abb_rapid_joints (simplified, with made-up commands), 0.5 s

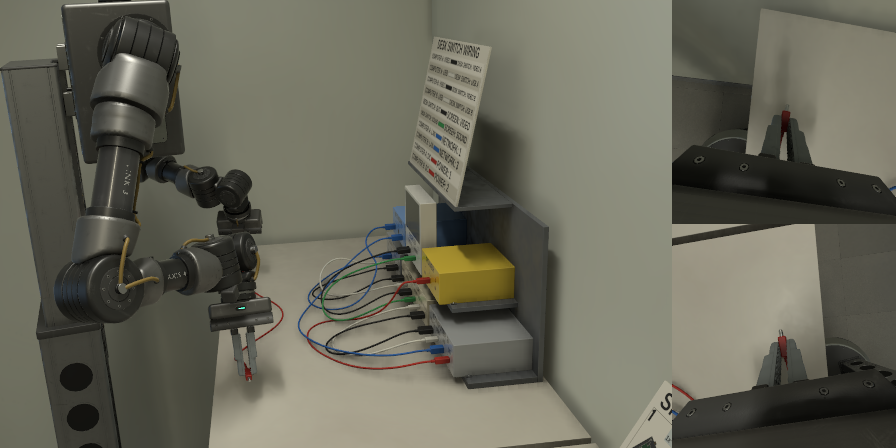R joints -24 29 -26 124 -23 -106 152, 185 -324 861, -3 -42 -91, -100 8 0, 10. L joints 0 39 -52 116 17 -100 109, 313 334 862, 13 41 -90, 95 -31 0, 10. Torso joints 927. Base. Camera -5 -1502 1486, 29 91 -29, 95 -31 -5
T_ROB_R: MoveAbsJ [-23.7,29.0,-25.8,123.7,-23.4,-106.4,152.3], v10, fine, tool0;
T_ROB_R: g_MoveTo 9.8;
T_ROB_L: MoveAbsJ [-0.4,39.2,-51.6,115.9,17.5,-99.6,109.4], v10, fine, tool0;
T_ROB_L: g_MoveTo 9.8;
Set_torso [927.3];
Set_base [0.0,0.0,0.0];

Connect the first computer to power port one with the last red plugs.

T_ROB_R: MoveAbsJ [-22.8,29.4,-27.0,124.0,-24.6,-106.5,151.6], v10, fine, tool0;
T_ROB_R: g_MoveTo 0.0;
T_ROB_L: MoveAbsJ [0.5,39.1,-50.8,117.3,16.6,-100.5,106.3], v30, fine, tool0;
T_ROB_L: g_MoveTo 0.0;
Set_base [0.1,0.0,0.0];
